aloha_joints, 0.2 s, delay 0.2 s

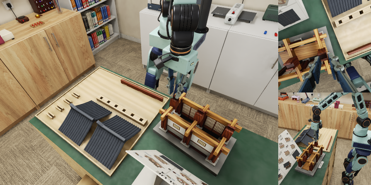R joints -29 23 1 104 0 53 39, 443 235 214, 1 0 -100, -15 -99 0, 23. Torso joints 433. Base. Camera 880 407 691, -54 -43 -72, -57 82 -6
[-0.506, 0.402, 0.013, 1.810, -0.005, 0.923, 0.676, 0.17, 0.433, 0.000, 0.000, 0.000]

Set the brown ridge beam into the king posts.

[-0.506, 0.332, -0.049, 1.911, 0.024, 0.896, 0.872, 0.17, 0.433, 0.000, 0.000, 0.000]
